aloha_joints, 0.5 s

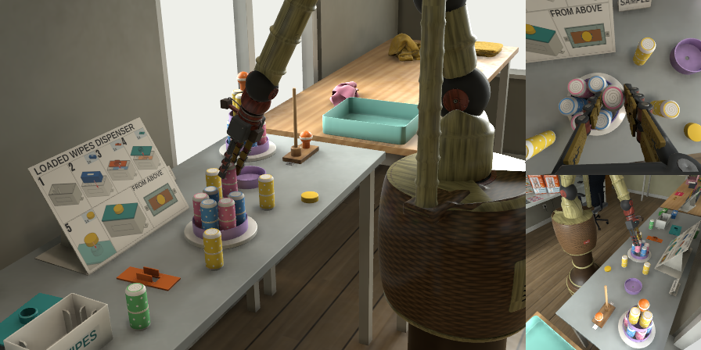R joints -26 14 35 104 103 -6 88, 585 243 170, 44 11 -89, 23 -97 0, 38. Torso joints 281. Camera -828 1301 901, 71 -59 -39, -65 -75 -5
[-0.455, 0.238, 0.606, 1.814, 1.802, -0.099, 1.537, 0.29, 0.281]

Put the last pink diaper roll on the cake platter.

[-0.459, 0.196, 0.759, 1.708, 1.750, -0.104, 1.597, 0.27, 0.281]
